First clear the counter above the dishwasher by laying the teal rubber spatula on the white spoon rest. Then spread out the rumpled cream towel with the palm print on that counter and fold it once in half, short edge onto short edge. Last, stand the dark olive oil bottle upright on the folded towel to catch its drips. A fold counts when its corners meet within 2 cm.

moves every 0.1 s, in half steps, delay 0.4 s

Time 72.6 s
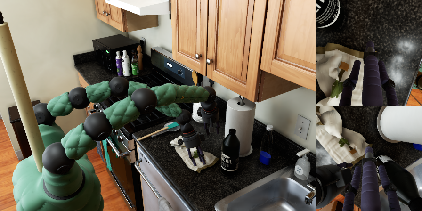C529 R556711550517596523588474540043e475630486 L538745530530589466465477409042e443647555

hold
hold
hold
R494496502 L493496504
hold
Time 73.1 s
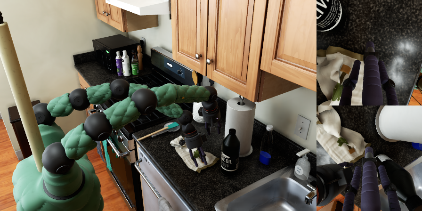C529 R557711549517596523588474540043e476630486 L540745530530589466465477409042e443649555

hold
L497496503
hold
hold
hold
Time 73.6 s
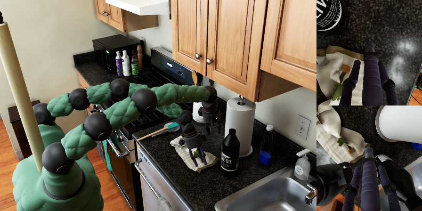C529 R557711549517596523588474540043e476630486 L539745530530589466465477409042e443649555

L494506500
L494516500
L492532499
L493540501
L493544501
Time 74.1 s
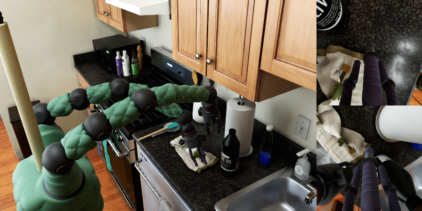C529 R557711549517596523588474540043e476630486 L539745531530589466465477409042e443649555

L494540500
L496528501
L494518500
L496508501
L494508500500500500490
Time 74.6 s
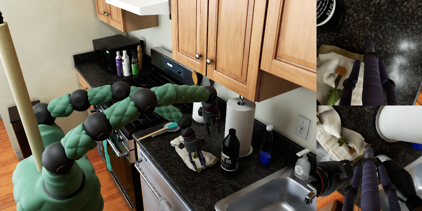C529 R557711549517596523588474540043e476630486 L539752530530589466465477409042e444653555

L494510500
L494510500500500500490
L494512500
L493512498500500500490
L493512498500500500490
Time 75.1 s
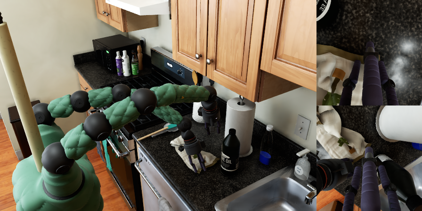C529 R556710549517596523588474540043e476630486 L539755530530589466465477409042e445656555

L493512498498500501490
hold
hold
L493510495500500500490
L493510495500500500490
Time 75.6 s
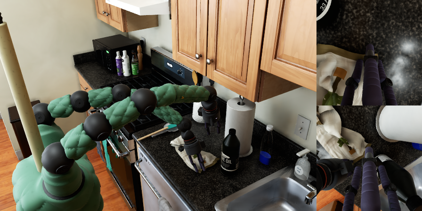C529 R556710549517596523588474540043e476631486 L539756531531589466465478409032e445656555

L493510495501502502490
hold
L495508497498500501493
L495506497498500501494
R496496501
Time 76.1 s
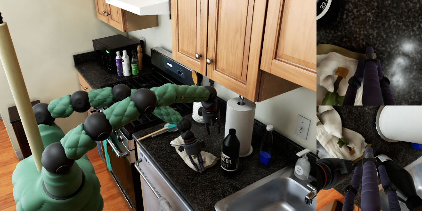C529 R557710549517596523588474540043e476631486 L539756531531589466465477409022e445656555

hold
hold
hold
L493504498500500500490
hold
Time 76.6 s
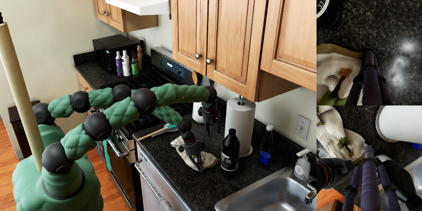C529 R557710549517596523588474540043e476631486 L539757531530589466465477409005e445657555

hold
hold
hold
hold
hold
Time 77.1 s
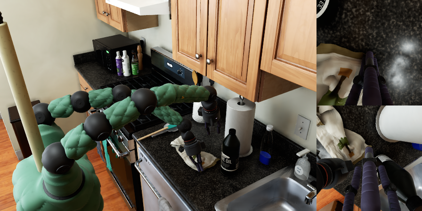C529 R557710549517596523588474540043e476630486 L539757531531589466465477409004e445657555

R495504497 L490502495
R492514494 L485498492
R488532489496498498500 L473494487
R484548485492496497500 L462492480500500500500
R479566482482494495500 L454490474499498498500
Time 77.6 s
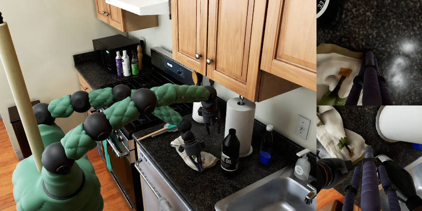C529 R557710549517596523588474540043e476630486 L539757531531589466465477409004e445657555

R475580477473492494500 L447488472497498497500
R473590478467490492500 L442492471495498497500
R470594478461488492500 L440494470495496497500
R473586481462488490500 L444498472
R477574483465488491500 L451498477497496497500
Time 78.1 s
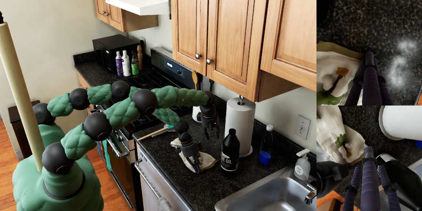C529 R555718547518596519587475543043e476631486 L534756528531589466465477409004e443651555

R483552486475490493500 L461498483
R486536491482494495500 L474496488
R492516494 L483496493
hold
R496500498497500500500
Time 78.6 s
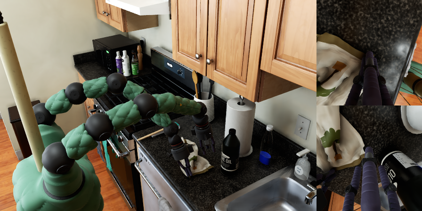C529 R550737542523597496582483555043e476639492 L523756522534587464467475409004e440641556

hold
hold
hold
R496500495 L497498500502500496500
R495508488500502497497 L497496500505498493500
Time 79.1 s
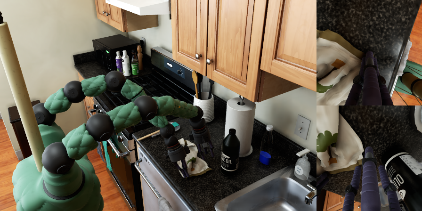C529 R549743541525596489580486559043e476642495 L519756520534587464467475409004e439639556

R492522475499504496500 L497496500509496489500
R491534465498506494496 L496496498512494487500
R490534467498506494500 L496498498514494488500
R493528474498506494500 L496498498511496488500
R494522481 L497496500509496492500
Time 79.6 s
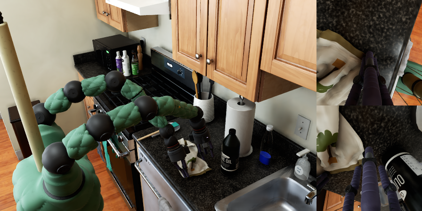C529 R548743541525596488580486559043e476643495 L519756520536587465467477408004e439639556

R494522484497504497500 L496498501509498492500
R492522485497504497500 L497496500506498492500
R492524485 L499496498506498492500
R494524487499502496500 L499496498
R495520491 L496496498505498496500e484518488
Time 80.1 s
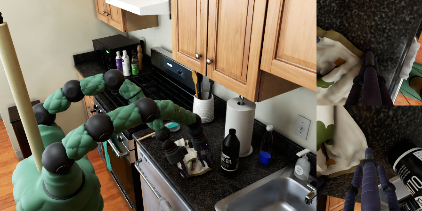C529 R547750535529595486581484556039e476644492 L519756520544586473469487406004e438636554

R496514495 Le488512492
hold
R496506498500502500490
L500498500
R496508498498500501490 L503498503
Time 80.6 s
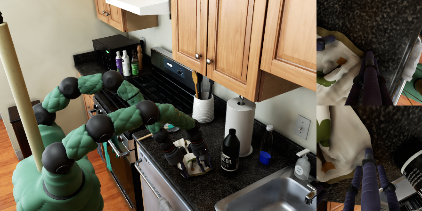C529 R547756532530594484582483554039e477646492 L519756520548585477469491405004e436637552

R497508500500500500490 L505498503
R497508500500500500490 L504498505
R496508498500500500490 L507498505
R496508498500500500490 L507498505
hold
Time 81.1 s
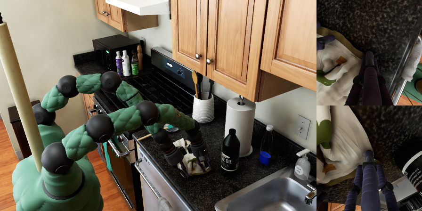C529 R547756532530594484583483554029e477647492 L520756520548585478470492405004e435638551

R496508498500500500490
R496506498500500500490
R496506498500500500490
R496506498498500501490
R496506498498500501492
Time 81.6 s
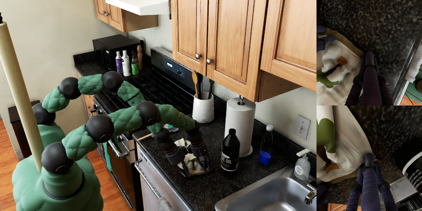C529 R547756532530594484583483554019e477647492 L521756521548585478470492405004e437638552

hold
R496502498500500500495
hold
hold
hold
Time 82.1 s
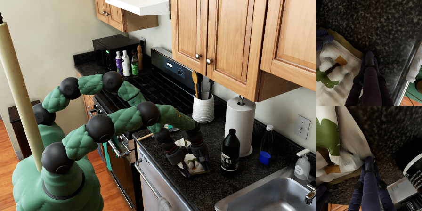C529 R547757532530594484583483554005e477648492 L521756521548585478470492405004e437638552

hold
L496498498
hold
L495498497
hold
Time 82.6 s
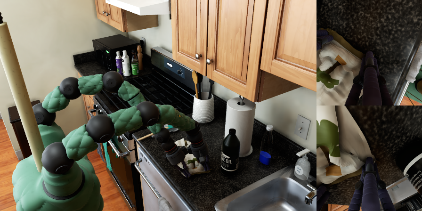C529 R547757532530594484583483554003e477647492 L521756521548585478470492405004e437638552

hold
hold
R497494500501498502500 L496490498
R496484501503498503500 L496482498
R496464501508498506500 L496464498500498503500e504472502
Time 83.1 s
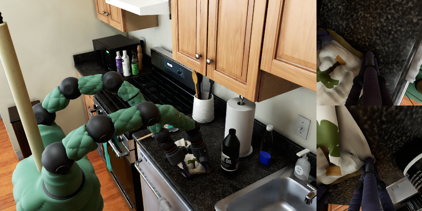C529 R547757532530594484583483554003e477647492 L521756521548585478470492405004e437638552

R494442502512498508500 L497448500
R495422504516496512500 L496430501500498503500
R493412504519494515500 L494422500498498504500
R494400505520494517500 L494410500
R493394504520496514500 L496402498500498503500
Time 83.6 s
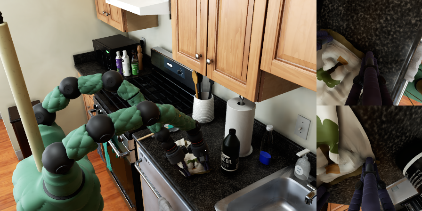C529 R547756532529595486582483554003e477646491 L521754520548585478470492405004e436636552

R494386502518496511500 L497392497501498504500
R496380498515496508500 L497382497
R497374497512498505500 L497376497503498503500
R497370497511498504500 L496372495
R497370497510498502500 L497370497504500502500
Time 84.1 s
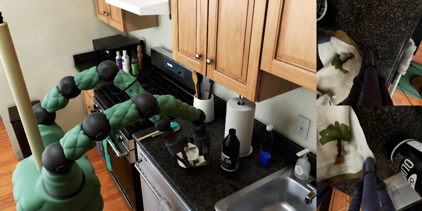C529 R546738532519598499582484555003e476633484 L521738521546586478471491405004e433624552

R496370495510498502500 L497370497504500502500
R498370494510498502500 L497370497504500502500
R498370494510498502500 L499368496503498503500
R499368496510498502500 L499368496503498503500
R497368497510498502500 L499368496503498503500
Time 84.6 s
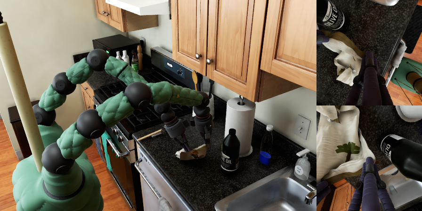C529 R546712532516598509582482555003e471618477 L521712520545587480473492404004e424609551

R497368497511498504500 L497368497504500502500
R498370494511498504500 L497370497504500502500
R498374494510498502500 L497374497504500502500
R498380494510498499500 L499378496506498500500
R499388493511498498500 L499388493504498499500
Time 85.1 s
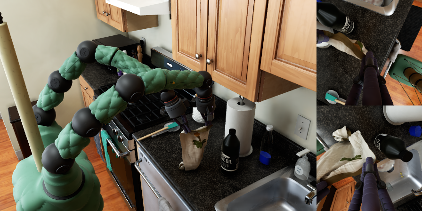C529 R546685531514598516581479554003e466609472 L521685519543589483474494404004e415599549

R499396490513500497500 L501396492505498496500
R501404489513500494500 L501404489505498493500
R502412487513500494500 L502412487506498492500
R501422489512500492500 L502422487
R501432489510500494500 L502432490505500493500
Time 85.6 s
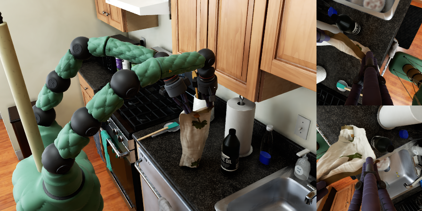C529 R547659529513596524581475554003e462604470 L522659518542589486474497403004e410594546

R499448493509500495500 L500450494
R499464496 L499464496
R499480498503500497500 L497480500502498499500
R497490500
hold
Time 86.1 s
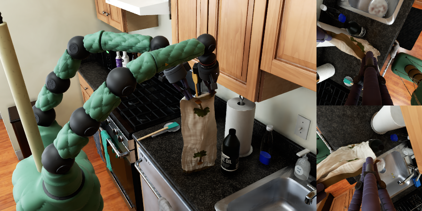C529 R548641527517593533580467551003e460601467 L523642515546588489475501403004e409593542

L496496501
hold
hold
hold
hold
